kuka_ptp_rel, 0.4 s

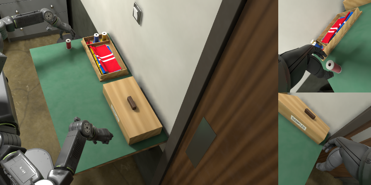R joints 131 71 -125 132 -111 66 -115, 457 -254 153, 0 0 -100, 100 0 0, 45, tips 13 11 104, 20 68 105, 5 68 106, -8 34 55, -18 33 50. L joints 74 84 -76 73 110 -52 -33, 512 557 85, 5 -2 -100, -97 25 -5, 50, tips 12 -8 105, 20 -70 106, 5 -71 106, -9 -34 55, -19 -34 49. Torso joints 622. Base. Camera 231 -863 1335, 33 53 -78, 91 -40 11

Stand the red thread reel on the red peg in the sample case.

R: GRIP(45.2)
L: PTP_REL {A1 -2.11, A2 -0.66, A3 -0.72, A4 -1.02, A5 1.60, A6 2.47, A7 -1.79}
L: GRIP(41.6)
L: SET_thumb({thumb_x 0.2, thumb_y -4.6, thumb_z 0.1})
L: SET_index({index_x 0.0, index_y 4.3, index_z 0.0})
L: SET_middle({middle_x 0.0, middle_y 6.2, middle_z 0.0})
L: SET_little({little_x 0.8, little_y 1.0, little_z 0.9})
